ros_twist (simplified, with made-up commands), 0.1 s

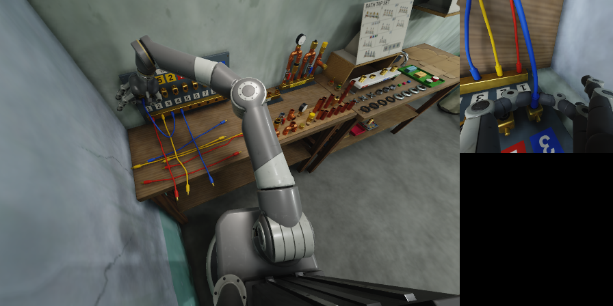R 690 492 175, 16 47 -87, -30 86 41, 8, tips 0 -19 157, 30 95 177, 0 12 158, -30 94 177. Base. Camera 9 147 691, 56 -6 -83, -11 -99 0

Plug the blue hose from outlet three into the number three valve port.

twist: {linear: {x: -0.008, y: -0.001, z: 0.000}, angular: {x: 0.00, y: 0.00, z: 0.00}}
gripper: {position: 0.010}
thumb: {thumb_x: 0.000, thumb_y: -0.027, thumb_z: 0.006}
index: {index_x: 0.000, index_y: 0.000, index_z: 0.000}
middle: {middle_x: 0.000, middle_y: 0.032, middle_z: 0.012}
ring: {ring_x: 0.000, ring_y: 0.000, ring_z: 0.000}
cmd_vel: {linear: {x: 0.004, y: 0.000}, angular: {z: 0.00}}
